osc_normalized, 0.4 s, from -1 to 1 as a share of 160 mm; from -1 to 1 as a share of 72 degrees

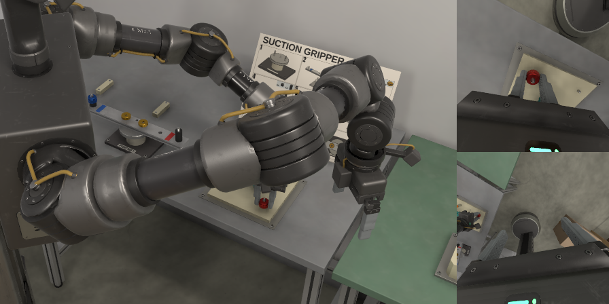R 574 -268 418, 0 0 -100, 0 -100 0, 110. L 558 127 42, 0 0 -100, -82 57 0, 26. Base. Camera 104 -1017 1311, 22 71 -67, 96 -26 3

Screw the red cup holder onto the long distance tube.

[0.000, 0.000, 0.000, 0.000, 0.000, 0.000, -1.00, -0.198, 0.282, 0.271, 0.002, -0.002, 0.323, 1.00, 0.000, 0.000, 0.000]
